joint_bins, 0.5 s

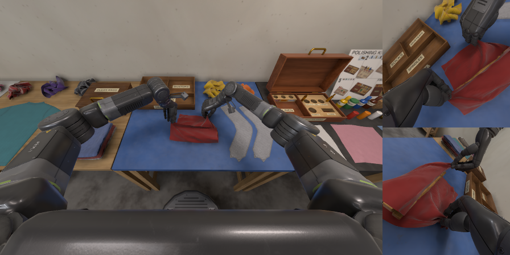R joints 62 21 -68 52 97 -63 -74, 565 -98 33, 8 0 -100, 1 100 0, 0, tips 17 44 125, 21 57 125, 3 50 127, -12 47 122, -27 48 110. L joints 67 29 -77 87 61 -77 47, 494 97 84, -38 1 -92, -91 18 37, 0, tips 14 -42 125, 20 -51 126, 4 -49 125, -12 -47 122, -28 -49 109. Torso joints 362. Base. Head 0 54. Camera 69 0 623, 57 0 -82, 0 -100 0

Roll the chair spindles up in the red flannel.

128 128 128 128 128 128 128 0 128 128 128 128 128 128 128 128 128 128 128 128 128 128 128 129 113 131 91 150 120 105 0 128 128 128 128 128 128 128 128 128 128 128 128 128 128 128 128 128 128 128 128 128
